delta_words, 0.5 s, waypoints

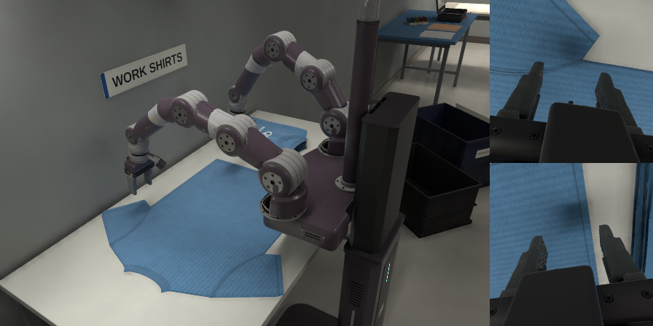R -79 773 1503, -16 98 10, 56 0 83, 64. L -403 793 1226, -15 98 10, 56 -1 83, 64. Base. Camera 904, -2 50 86, 100 4 0

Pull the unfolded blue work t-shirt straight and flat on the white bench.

R left 75 down 70 away 43 tipaway 6 tipleft 9 L left 83 down 57 near 10 tipaway 6 tipleft 10 B500500500
